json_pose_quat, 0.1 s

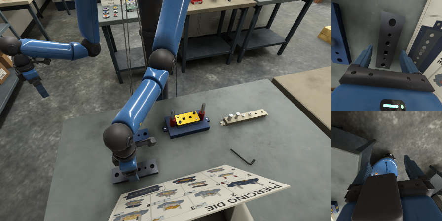R 428 -416 117, 6 -4 -100, -50 -87 0, 94. L 647 165 52, 1 0 -100, 87 50 1, 76. Base. Camera 814 357 645, -61 -19 -77, -28 96 -3
{"right": {"position": [0.428, -0.416, 0.117], "rotation": [0.009, 0.966, -0.257, 0.036], "gripper": 0.094}, "left": {"position": [0.647, 0.165, 0.052], "rotation": [0.004, 0.501, 0.866, 0.002], "gripper": 0.076}, "base": [0.000, 0.000, 0.000]}

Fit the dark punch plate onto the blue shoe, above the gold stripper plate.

{"left": {"position": [0.647, 0.164, 0.051]}}
